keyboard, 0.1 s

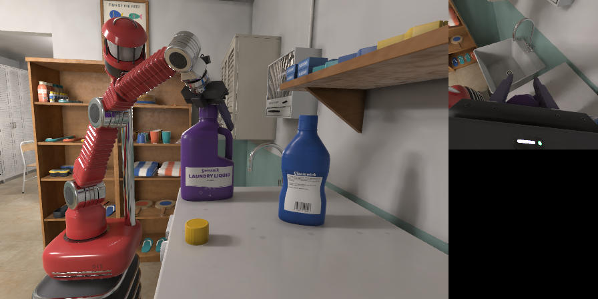R -8 38 812, 36 70 61, 86 1 -52, 57. Camera 1360, 0 14 99, 100 -3 0

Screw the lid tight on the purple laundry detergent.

> d1 f1 x40
